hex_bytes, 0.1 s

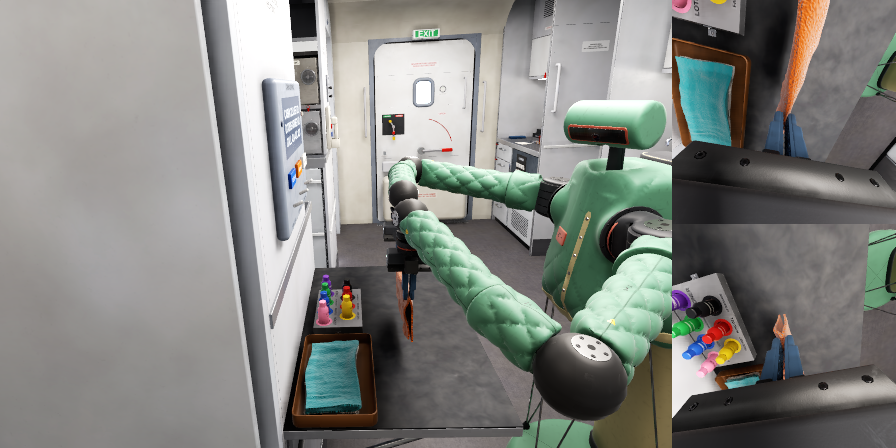R 173 511 1175, -3 100 0, 100 3 -4, 4. L 160 512 964, -3 100 0, 100 3 -4, 5. Base. Camera 694, -2 31 95, 100 5 0

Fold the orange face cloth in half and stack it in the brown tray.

7257E97FC8627FD800FA97247E78028607FC803F848008017FD
